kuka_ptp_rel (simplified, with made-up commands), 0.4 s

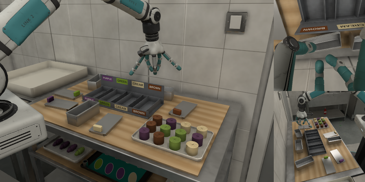R joints -1 45 69 1 59 -43, 755 22 169, 14 1 -99, 71 70 10, 26, tips 0 -23 145, 111 -36 131, 12 17 145, -12 17 145, -111 -36 131. Torso joints 713. Base. Camera -31 -641 492, 65 65 -39, 70 -71 -2

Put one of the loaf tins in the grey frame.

PTP_REL {A1 0.70, A2 6.89, A3 -10.48, A4 0.20, A5 2.55, A6 5.77}
GRIP(34.3)
SET_thumb({thumb_x 0.0, thumb_y -5.7, thumb_z 2.8})
SET_index({index_x 0.9, index_y -1.0, index_z -1.0})
SET_middle({middle_x 3.8, middle_y 5.3, middle_z 2.0})
SET_ring({ring_x -4.6, ring_y 5.3, ring_z 2.0})
SET_little({little_x -1.0, little_y -1.0, little_z -1.0})
